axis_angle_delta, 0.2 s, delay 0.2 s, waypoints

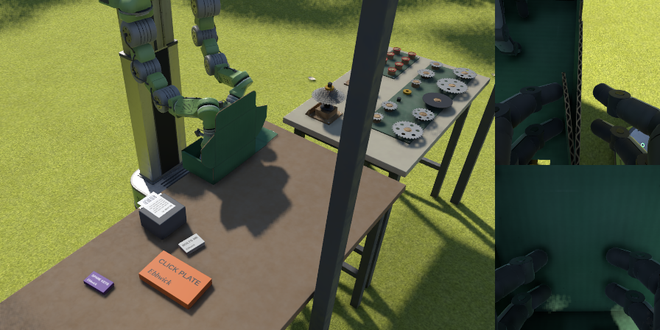R 558 -275 799, 10 1 -99, -3 100 1, 52, tips 18 -34 146, 18 34 146, -18 34 146, -18 -34 146. L 451 -149 824, 2 -68 -73, -100 -2 0, 26, tips 19 21 147, 18 -21 146, -18 -21 147, -18 21 147. Base. Camera 1592 -1348 2002, -49 60 -63, 77 64 1

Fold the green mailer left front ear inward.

right position: -0.1 0.2 -1.8; rotation: -0.56 -0.55 -0.62 0.5; gripper: 6.3; thumb: 0.1 -0.3 0.1; index: 0.0 0.9 0.3; middle: 0.0 0.0 0.0; ring: 0.0 0.0 0.0
left position: 0.1 1.4 0.0; rotation: 0.42 0.91 -0.07 0.1; gripper: 3.2; thumb: 0.0 0.3 0.0; index: 0.0 -0.4 0.0; middle: 0.0 -0.3 0.0; ring: 0.0 0.3 0.0
base: 0.0 0.0 0.0
